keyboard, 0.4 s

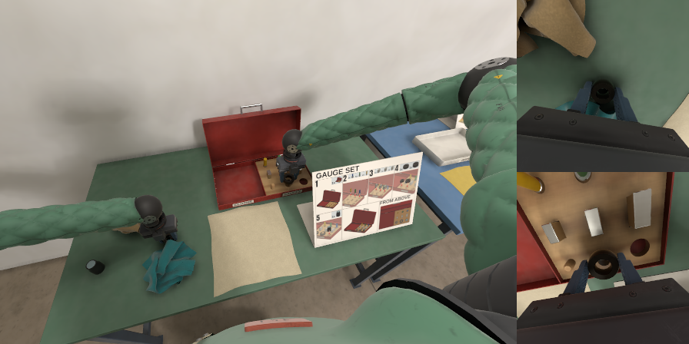R 133 727 595, 1 100 0, 97 -1 25, 52. L -339 780 343, 0 100 0, 97 0 25, 39. Base. Head -14 49. Camera 794, 0 76 65, 100 0 0

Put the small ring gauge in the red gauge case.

R> d1 f1 x6 L> x6
